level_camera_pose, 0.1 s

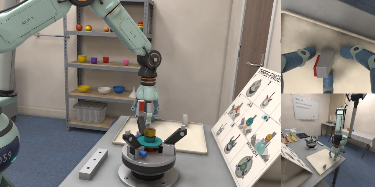R 38 351 986, 1 100 0, 93 -1 -36, 43, tips 0 -30 147, 26 15 147, -26 15 147. Base. Camera 372, 1 24 97, 100 -4 0
R510588497501600500593499464043t500500500i500500500m500500500 B500500500

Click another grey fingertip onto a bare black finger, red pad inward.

R510588497501600500593499464037t500506500i495497500m505497500
